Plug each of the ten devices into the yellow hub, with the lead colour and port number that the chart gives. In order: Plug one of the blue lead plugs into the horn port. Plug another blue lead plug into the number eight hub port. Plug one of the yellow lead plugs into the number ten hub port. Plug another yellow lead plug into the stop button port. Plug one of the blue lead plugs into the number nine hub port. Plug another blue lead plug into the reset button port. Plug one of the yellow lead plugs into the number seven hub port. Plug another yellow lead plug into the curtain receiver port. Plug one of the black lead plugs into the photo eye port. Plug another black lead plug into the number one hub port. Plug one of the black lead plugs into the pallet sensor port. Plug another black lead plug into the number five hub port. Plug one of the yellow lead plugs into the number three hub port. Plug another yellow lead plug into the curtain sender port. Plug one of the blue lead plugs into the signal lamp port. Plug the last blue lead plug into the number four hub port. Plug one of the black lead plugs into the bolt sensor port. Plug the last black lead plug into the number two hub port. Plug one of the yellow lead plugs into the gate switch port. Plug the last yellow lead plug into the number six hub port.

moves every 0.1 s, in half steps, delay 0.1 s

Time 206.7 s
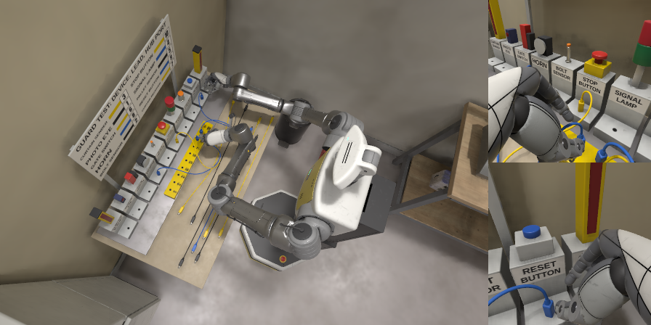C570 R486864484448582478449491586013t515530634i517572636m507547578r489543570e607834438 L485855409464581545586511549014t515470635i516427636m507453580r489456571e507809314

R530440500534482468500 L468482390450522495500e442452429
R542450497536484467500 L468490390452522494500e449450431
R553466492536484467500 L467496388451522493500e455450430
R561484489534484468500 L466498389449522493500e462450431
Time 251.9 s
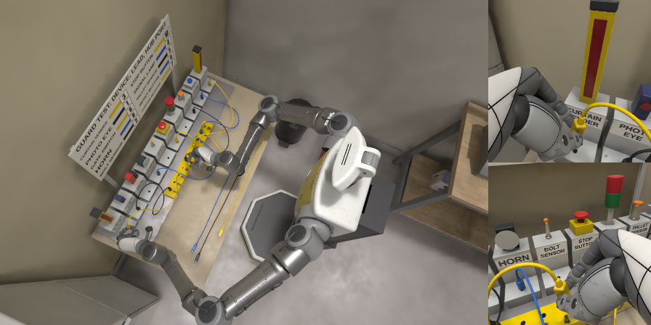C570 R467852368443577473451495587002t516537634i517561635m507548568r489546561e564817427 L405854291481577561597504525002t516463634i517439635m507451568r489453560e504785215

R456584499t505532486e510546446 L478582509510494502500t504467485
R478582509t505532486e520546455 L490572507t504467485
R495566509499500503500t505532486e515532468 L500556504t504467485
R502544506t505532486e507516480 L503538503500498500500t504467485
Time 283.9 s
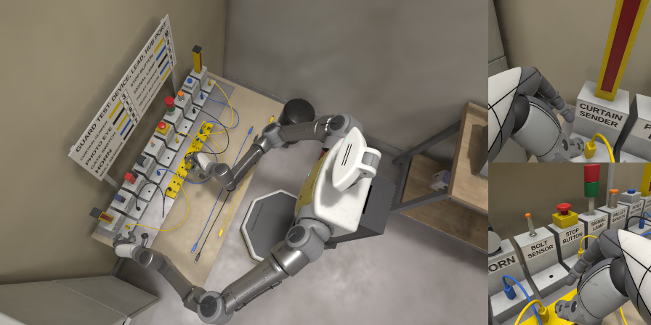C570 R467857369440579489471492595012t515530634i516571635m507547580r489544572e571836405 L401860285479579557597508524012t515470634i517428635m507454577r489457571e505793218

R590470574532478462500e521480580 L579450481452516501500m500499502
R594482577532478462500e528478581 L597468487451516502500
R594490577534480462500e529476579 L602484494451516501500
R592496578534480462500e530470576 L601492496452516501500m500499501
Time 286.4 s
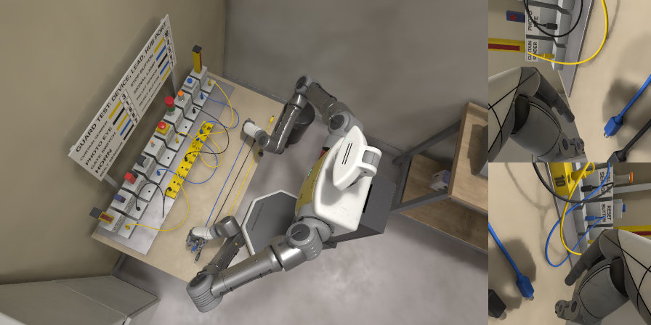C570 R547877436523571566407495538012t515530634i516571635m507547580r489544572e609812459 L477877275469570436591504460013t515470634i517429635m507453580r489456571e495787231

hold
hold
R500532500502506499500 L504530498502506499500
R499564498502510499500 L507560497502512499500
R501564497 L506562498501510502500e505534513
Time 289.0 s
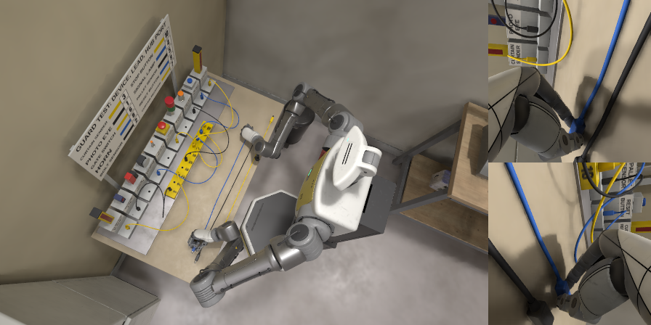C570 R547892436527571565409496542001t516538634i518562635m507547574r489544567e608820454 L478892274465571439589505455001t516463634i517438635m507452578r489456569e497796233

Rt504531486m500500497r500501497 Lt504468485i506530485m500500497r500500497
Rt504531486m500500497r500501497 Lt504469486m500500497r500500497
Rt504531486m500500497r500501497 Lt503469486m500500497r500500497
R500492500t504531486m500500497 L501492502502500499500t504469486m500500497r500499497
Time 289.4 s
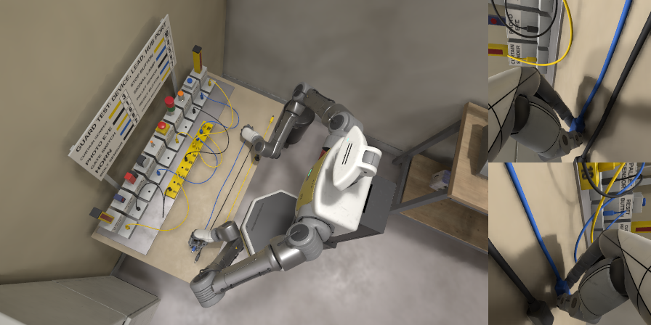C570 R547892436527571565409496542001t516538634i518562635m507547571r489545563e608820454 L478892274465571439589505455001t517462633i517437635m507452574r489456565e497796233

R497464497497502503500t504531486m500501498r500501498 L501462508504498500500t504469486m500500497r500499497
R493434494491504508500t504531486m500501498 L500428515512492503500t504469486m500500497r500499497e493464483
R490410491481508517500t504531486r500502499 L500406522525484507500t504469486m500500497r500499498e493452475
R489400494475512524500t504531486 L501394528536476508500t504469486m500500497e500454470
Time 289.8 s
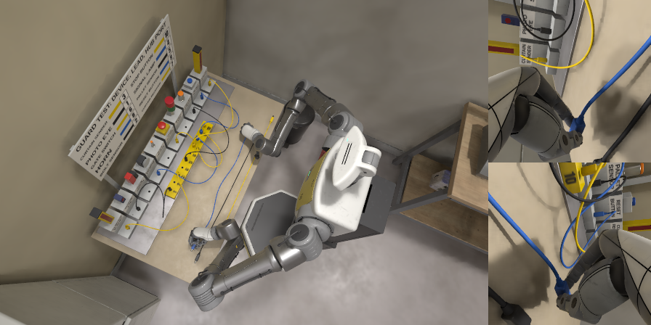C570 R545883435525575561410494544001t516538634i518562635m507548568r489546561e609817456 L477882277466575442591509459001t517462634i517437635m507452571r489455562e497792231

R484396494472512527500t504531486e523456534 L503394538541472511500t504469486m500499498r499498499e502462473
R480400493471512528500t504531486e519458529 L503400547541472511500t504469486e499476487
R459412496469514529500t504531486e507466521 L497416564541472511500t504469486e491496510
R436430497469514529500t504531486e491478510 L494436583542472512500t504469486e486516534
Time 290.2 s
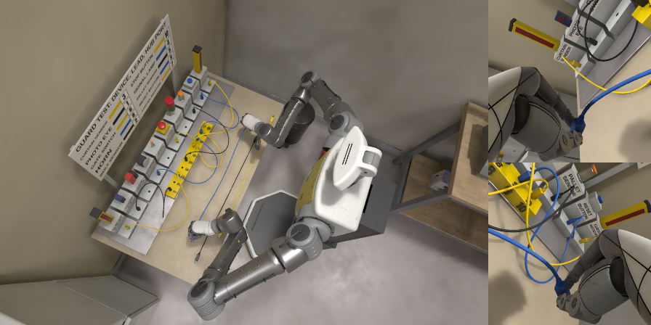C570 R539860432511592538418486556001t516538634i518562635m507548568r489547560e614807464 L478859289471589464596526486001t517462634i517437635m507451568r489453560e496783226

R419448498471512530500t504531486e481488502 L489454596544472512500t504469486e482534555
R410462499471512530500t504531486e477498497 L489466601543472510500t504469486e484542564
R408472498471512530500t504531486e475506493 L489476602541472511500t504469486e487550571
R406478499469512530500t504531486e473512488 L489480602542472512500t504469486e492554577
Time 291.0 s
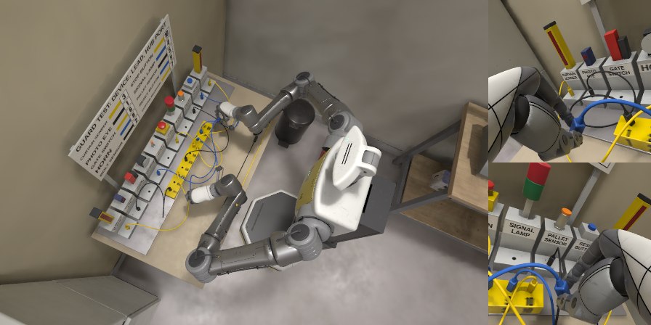C570 R497849431473596496437486576001t516538634i518562635m507548568r489547560e603810460 L472849335462592510584530545001t517462634i517437635m507451568r488453560e491799258

R405502501469514530500t504531486e468534466 L487498601544474512500t504469486e504526590
R405506501470512532500t504531486e466538462 L485502602543474510500t504469486e525554583
R406514503470512532500t504531486e466542456 L482508601543472510500t504469486e547584580
R411526505472514531500t504531486e466546447 L478518596544472512500t504469486e566598578
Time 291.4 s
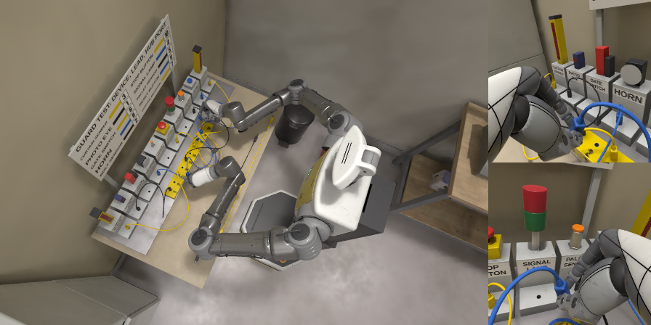C570 R478850431455587480446491584001t516538634i518562635m507548568r489547560e598815454 L468850356453584527573519566001t517462634i517437635m507451568r488453560e493805272

R423550509473514529500t504531486 L471544580542476512500t504469486e578596565
R439572511476510525500t504531486 L464568559535480511500t504469486e583588552
R461582510486506517500t504531486 L468582531523488508500t504469486e580576535
R479582507t504531486 L476584510t504469486e572562521
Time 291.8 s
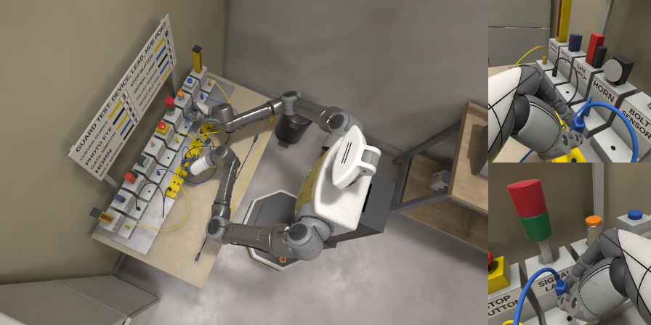C570 R461861434438572469454499589001t516538634i518562635m507548568r489547560e592824444 L461860373443572539558503581001t517462634i517437635m507451568r488453560e509825287

R492568501t504531486 L488570498t504469486e556546513
R498550496t504531486 L496550495t504469485
R503528497t504532486i506468484 L500526496t504469485
Rt504532486 Lt504469486
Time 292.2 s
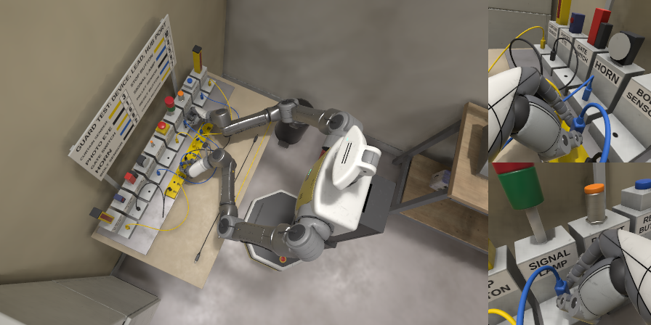C570 R459874434437571469455499589001t516538634i518562635m507548568r489547560e590830436 L458874374441571540558502582001t517462633i517437635m507451568r488453560e520835291

Rt504532486i506468484 Lt504469486
Rt504533486 L501500497t504469486
Rt504533486 Lt504469486
Rt504533485i507467483 L501498497t504469486
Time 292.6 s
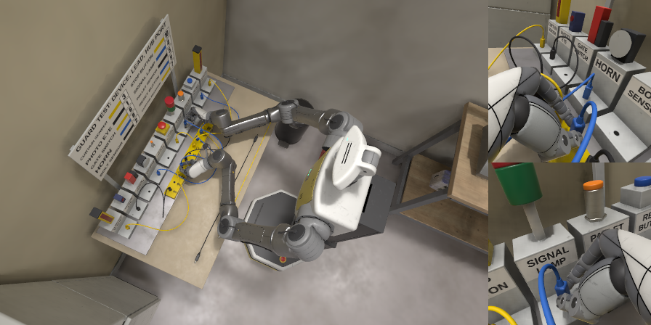C570 R459874434436571469455498589001t516538634i517562635m507548567r489547560e590831435 L458874374441571540558502581001t517462633i517437635m507451568r488453560e521835290

Rt504533485 Lt504469486
R500498496t504533485 L500496496t504469486
Rt504533485 Lt504469486
Rt504533485 Lt504469486
Rt504533485 L503498497t504469486
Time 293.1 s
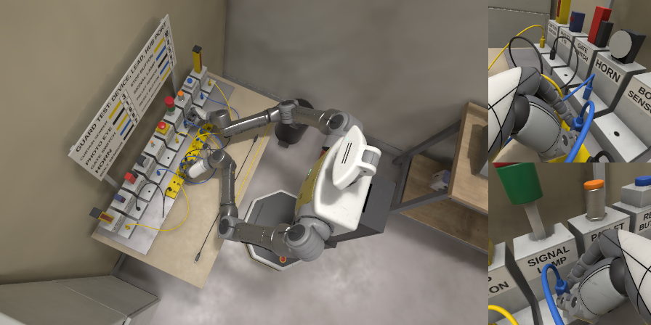C570 R459874434436571469455498589001t516538634i517562635m507548567r489547560e590831435 L458874374442571540558502581001t517462633i517437635m507451568r488453560e521835290

Rt504533485 Lt504469486
Rt504533485 L501498497t504469486
Rt504533485 Lt504469486
R502500499t504533485 L501502497t504469486
R504506498t504533485 L503506497t504469486
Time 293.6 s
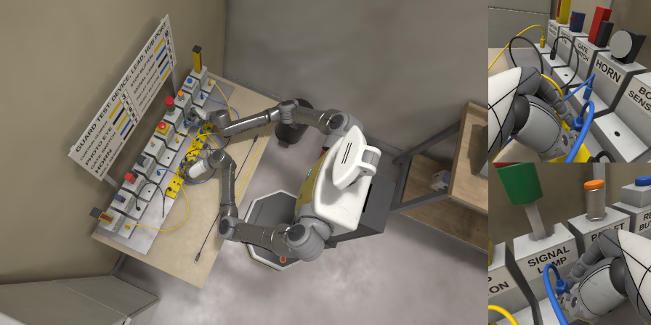C570 R459874434436571469455498589001t516538634i517562635m507548567r489547560e590831435 L458874373441571540558502581001t517462633i517437635m507451568r488453560e521835290

R504510498t504533485 L503512497t504469486
R502514499t504533485 L502516499t504469486
R501514497t504533485 L502516499t504469486
R501512497t504533485 L501514497t504469486
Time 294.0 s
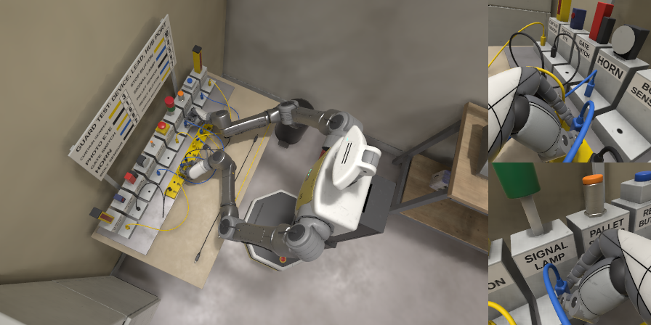C570 R459877434436571469455498589001t516538634i517562635m507548567r489547560e590832433 L458878373441571540558502581001t517462633i517437635m507451568r488453560e522836290

R503508497t504533485 Lt504469486
Rt504533485 L501504497t504469486
Rt504533485 Lt504469486
R501502497t504533485 Lt504469486
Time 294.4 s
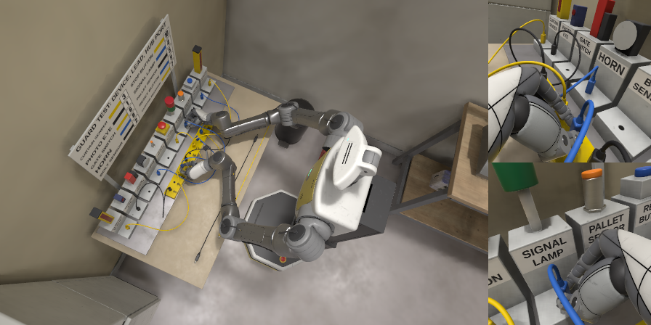C570 R459878434436571470455498589001t516538634i517562635m507548567r489547560e590833433 L458879373441570540558502581001t517462633i517437635m507451568r488453560e523836291

Rt504533485 Lt504469486
R501508497t504533485 L501508497t504469486
R503516497t504533485 L501516497t504469486
R503520497t504533485 L501520497t504469486
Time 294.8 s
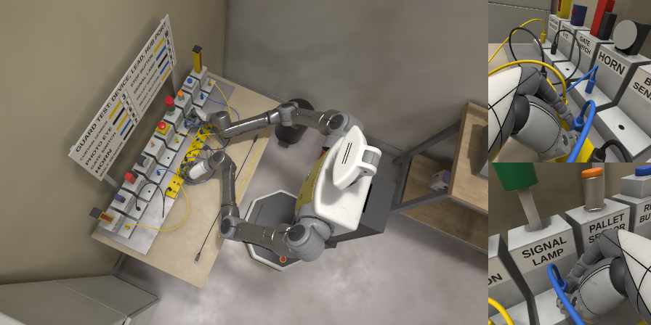C570 R459879434436571469455498589001t516538634i517562635m507548567r489547560e590833432 L458879373441570540558502581001t517462633i517437635m507451568r488453560e523836291

R501524497t504533485 L498524496t504469486
R501524497t504533485 L498524496t504469486
Rt504532485 Lt504469486
Rt504532485 L499516498t503470486
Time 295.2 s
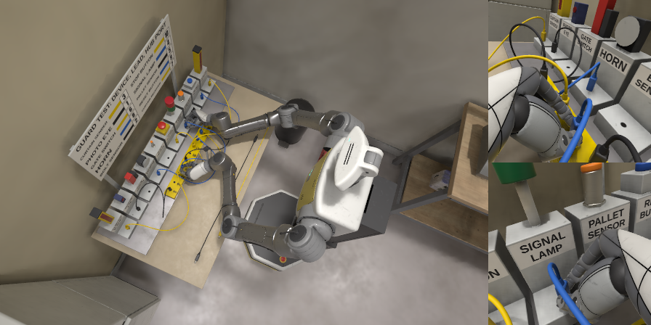C570 R459881434436570469455498589001t517538634i517562635m507548567r489547560e589834431 L459881373441570540558502581001t517461633i518437635m507451568r488453560e523836291

Rt504532485 Lt503470486
Rt504532485 L499514498t503470486
R501504497t504532485 L499506498t503470487
R501492497t504532485 L499494498t503470487
R501490497t504532485e498492512 L499492498t503470486e491494499
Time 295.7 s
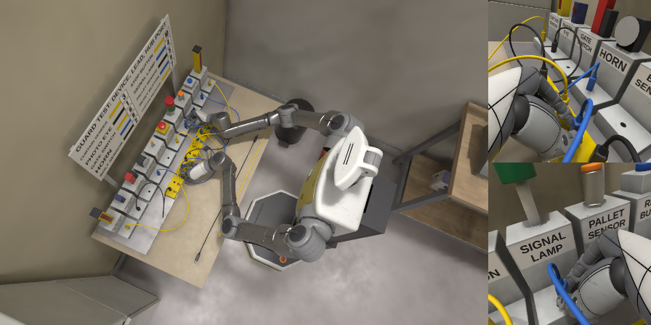C570 R459880434436571470455498589001t517538634i517563635m507548567r489547560e589834431 L458881373441570540558502581001t517461633i518437635m507451568r488453560e523837291

Rt504532485 L501492497t504470486
Rt504533485 Lt504469486
Rt504533485 Lt504469486
Rt504532486 L503494497t503474489i505526488
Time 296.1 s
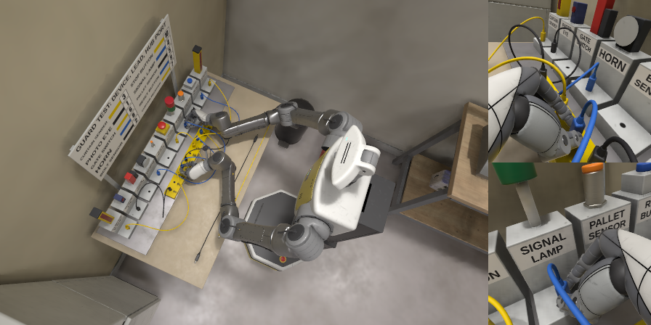C570 R459880434437571469455498589001t517538634i517562635m507548567r489547560e590833432 L458880373442571540558502581001t517462633i517437635m507451568r488453560e522836291

Rt502525490i505474488m500500502r500499502 L503496497t501488496i502512496
R504496498t500506497i502494496m499499507r500497506 L503498497t500501500i501500500
Rt498489500i499511500m500497508r500499507 Li500499500
Rt498486500i499515500m499499509r500497508
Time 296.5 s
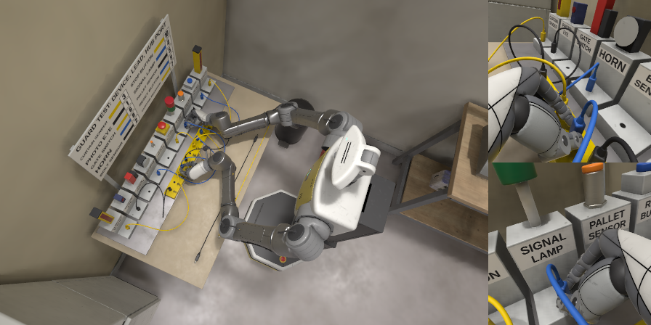C570 R459880434436571469455498589002t516537634i518563635m507547572r489545564e590833432 L458880373442571540558502581004t516464634i518436635m507451568r488453560e522836291

Rt497486501i498516501r500499507 Lt500500499i500500499
Rt499493500i499508500m500501504r500499506 Lt500501500i500498500
R507488501t500499500i500501500r500500504 L506486493t499505500i499495500m500500502r500501502
R515470504 L514468487t499506500i499494500m500502504r501502506
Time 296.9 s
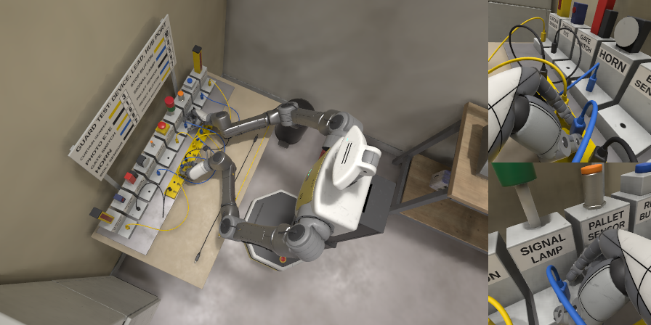C570 R459879435436571469455498589023t514523634i516579635m507547579r489543573e591833433 L459879373442571540558502581007t516466634i517433635m507451569r488453561e522836290

R525448509 L526440480t499504500i499496500m500502508r501503507
R534426514r500500499e526472550 L535418476498500501500m499500505r501502507e508510479
R537410515509496492500r500500498e515448565 L537406469486508497500m499500505r500501505e518516481
R536406513522490480500e498428572 L534404464471518493500t500500501m499499504e510510483
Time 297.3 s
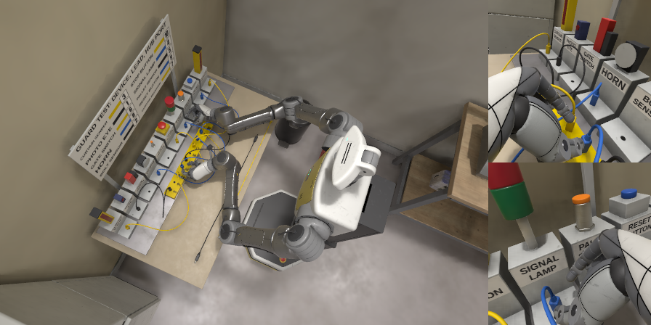C570 R465867437437571470455498589022t514524634i516578635m507547580r489543574e595830440 L464866369442571540559503580013t515470634i516429635m507453575r490456568e523838286

R547420504529488472500r500500498e499424568 L527422441461524490500m500500502r500500502e501504467
R565440494531486470500 L522450414457526490500m500500502e497504442
R581458485532486469500 L520470398456526488500m500500502r500500501e510512431
R590472481532486469500 L517482393456526488500e527520430
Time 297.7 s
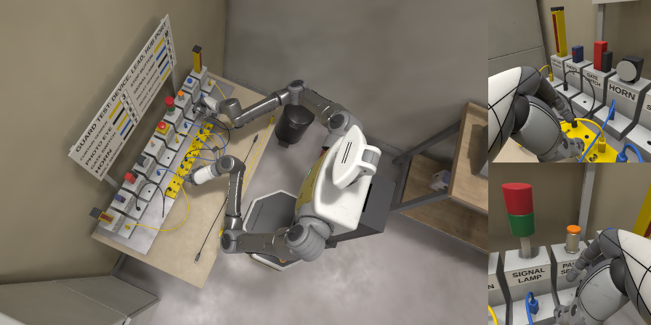C570 R477853438454587482447489584021t514524634i516578635m507547580r489543571e598816454 L470852354454585527574519565013t515470634i516429635m507453578r490456571e524839277

R592484480531486470500 L517490393457526490500m500500502e538522432
R594492480530486468500 L515496392455526491500e545520431
R593498478532486467500 L514500394454526489500e548518434
R592500476532486467500 L514504394456526488500e551516435
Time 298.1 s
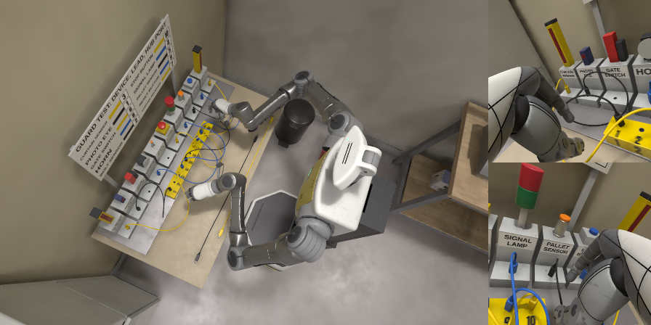C570 R498850435475597500436483575021t514524634i516578635m507547580r489543571e603808461 L474851331465593506586530540012t515470635i516429635m507453580r489456571e532844261

R591504474532486469500 L515506392457526490500e553514436
R593506473532486469500 L515506393457526490500e548506429
R593510473532488467500 L514508396457526490500
R591514474532488467500 L514512396457526490500
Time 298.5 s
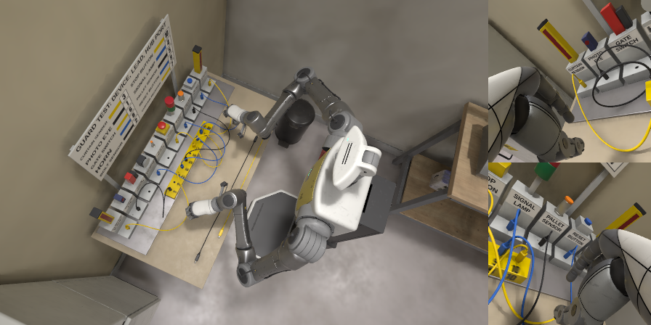C570 R521852430498597524424482562021t514524634i516578635m507547580r489543571e606805463 L477852304471593478595531508012t515470635i516429635m507453580r489456571e544845241

R589522475532488469500 L514520394456526488500
R587526476531488470500e491516489 L513524399458524488500e508446397
R569524479524490475500e489512489 L513522423467520490500e505452420
R544520486516494482500e481500495 L509516450478514494500
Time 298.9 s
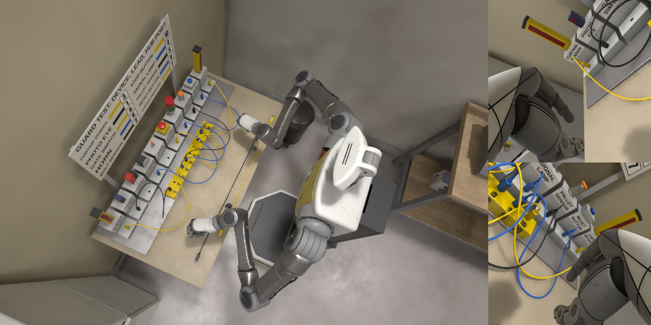C570 R539856426513589544416487552021t514524634i516578635m507547580r489543571e605808461 L480857283472586457596522483012t515470635i516429635m507453580r489456571e546835219

R528520490512496486500e456472504 L507516465485510496500
R524522485510494487500e403414513 L506516467485508496500
R528518490511496489500e372380507 L506514467485508496500
R532518497512498488500e380396488 L506520463485510496500
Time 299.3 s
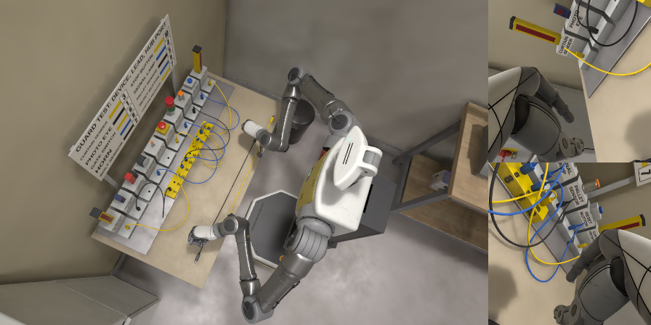C570 R545861424518583553413489547021t514524634i517578635m507547580r489543571e588793463 L481860275472581448595516473012t515470635i516429635m507453580r489456571e547830212

R542542491517494480500e369428452 L509542450475516493500
R549564488524492475500e362464420 L512564441466520493500
R534566494520494481500e408504428 L510574452475516493500
R518558497e466526462 L506566473
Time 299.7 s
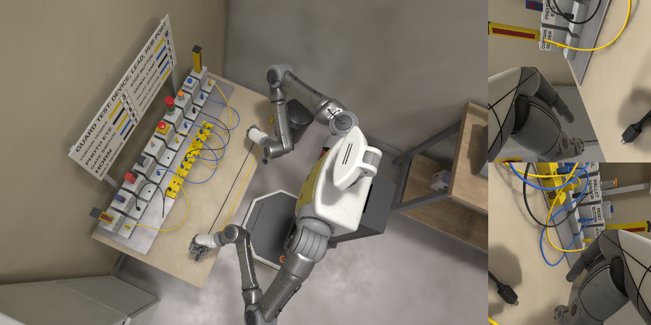C570 R553870423524572564409494542021t514524634i517578635m507547580r489543571e567785454 L482870265469572438592506461012t515470635i516429635m507453580r489456571e549825205

R511538500 L505538491
L504510500500500500500
L503498503
hold
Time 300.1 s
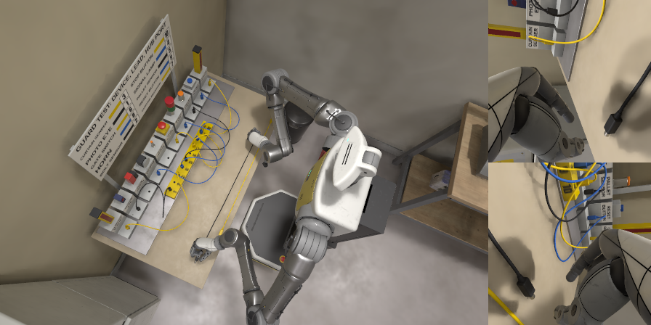C570 R555877423526571565409495542021t514524634i516578635m507547580r489543571e563789449 L482877263468571437591504459012t515470635i516429635m507453580r489456571e551824204

hold
hold
R503500501
L502498504
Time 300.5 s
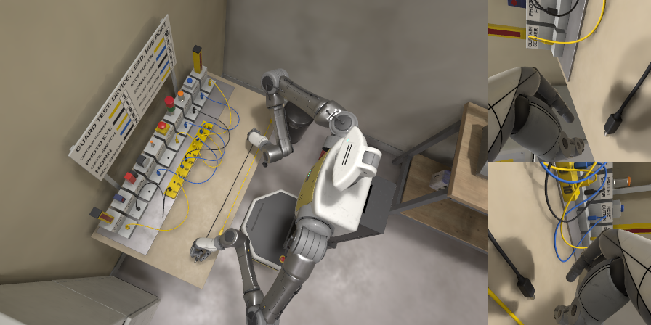C570 R555877423526571565409496542021t514524634i516578635m507547580r489543571e563788449 L482877263469571437591505460012t515470635i516429635m507453580r489456571e551824204

hold
hold
hold
R501532502t501503500i500497500 L503530501500502500500
R499564503502500499500t501504500i500495500e498538481 L503560501
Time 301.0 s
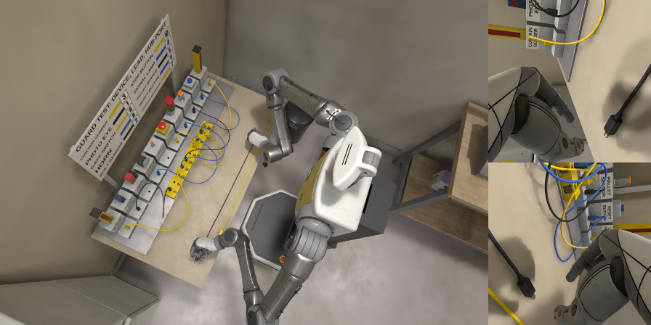C570 R554877423526571565409495542021t514524634i516577635m507547580r489543571e564790448 L482878263468571437591505459012t515470635i516429635m507453580r489456571e551825205

R501564502t501504500e498538479 L503562501
R500548500t501504500i500496500e500528485 L503546501
R502532499i500496499 L503530501
R504520498t501511497i501488497m500500498r500501498 L502518499
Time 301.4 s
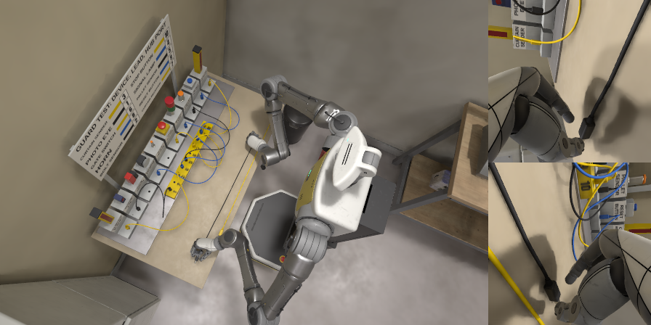C570 R554890423527570566409496542014t515529634i517572635m507547580r489543571e564797444 L482890263468571437591504459012t515470635i516429635m507453580r489456571e553829207

Rt500501500i499499500m500500501r500500501 L502508499
R503502501t500504499i500497499m499500500r500500499
Rt500505499i501496499m500500497r500500497 L503498501
Rt500497501i500503501m500500501r500500501
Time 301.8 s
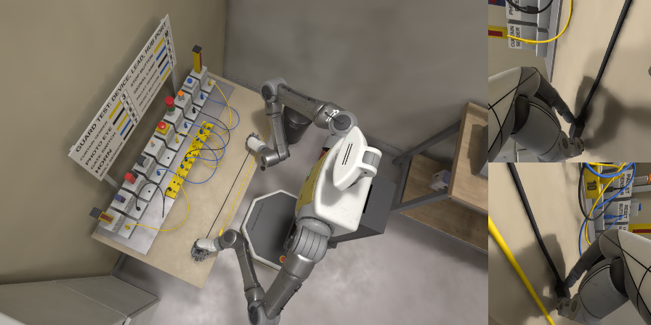C570 R554892423527570566409496542006t516534633i517567634m507547580r489543571e564798444 L482892263468571437591504459012t515470635i516429635m507453580r489456571e553829208

Ri499506502r500500502 Lt500499500
Rt500503500i500498500m500500502r500500502 Lt501495500i500503500
Rt502519494i503482494m500500497r500500497 Lt501494500i500505500
Rt503531488i505470487 Lt501495500
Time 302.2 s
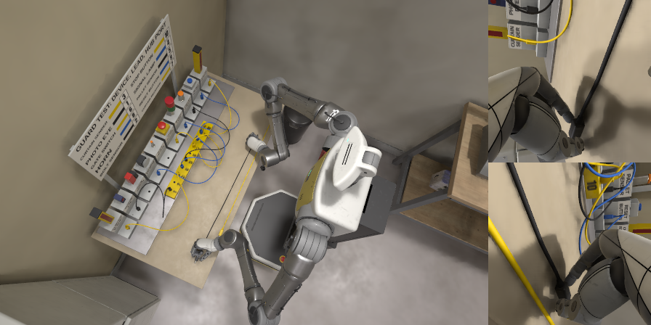C570 R554892423527570566409496542006t516535633i517567635m507547580r489544571e564798444 L482892263468571437591504459009t516467635i516430635m507453580r489456571e553829208

Rt499499500i499501500m500500501r500500501 Lt501495500i501505500
Rt500510497i500490497m499500500r500500501 Lt501495500i501505500
Rt502522491i503479491m500500497r500501498 Lt501495500i501505500
Rt503529487i505473487r500500497 Lt501492497i501508497m500500499r500500499
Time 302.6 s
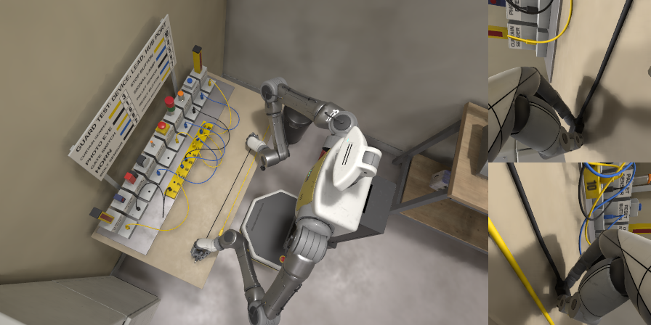C570 R554892423527570566409496542002t516537633i517565634m507547579r489543570e564798444 L482892263468571437591504459003t516463635i517434636m507453580r489456571e553829208

Rt503529487i505473487m500500497r500500497 Lt502480492i503520492m500500497r500500497
Rt503528488m500500497r500500497 Lt504469485i506530485m500500496
Rt503528488m500500497 Lt504467485i506530485r500500497
Rt503528488m500500497r500501497 Lt504468485i506531485m500500497r500500497
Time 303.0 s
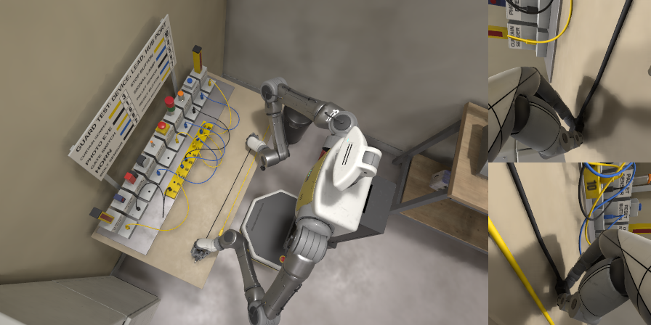C570 R554892423527570566409496542000t517539633i518563634m507547574r489544566e564798444 L482892263468571437591504459000t517461634i517436635m507453577r489456569e553829208

Rt503528488m500500497r500501497 Lt503468485m500500497r500500497
Rt503528488m500500497 Lt503468485m500500497r500500497
Rt503528488m500501497r500501497 Lt504468485m500500497r500499497
Rt503528488 Lt504468485m500500497r500499497
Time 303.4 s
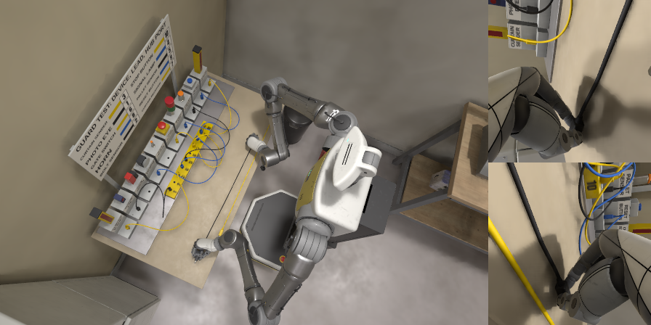C570 R554892423527570566409496542000t517539633i518564634m507547570r489545563e564798444 L482892263468571437591504459000t517460634i517436635m507453574r489456565e553829208

R497476497496500502500t503528488r500501498 L502478504503500501500t504468485m500500497r500499497
R487440495493502505500t503528487m500501499e493456520 L498448512505496502500t504468485m500500497e490490496
R475410493486504513500t503528487e497430534 L493420520517490504500t504468485m500500497r500499498e488490497
R462392492476508519500t503528488e510412548 L488402527533482506500t504468485m500499497e493496499
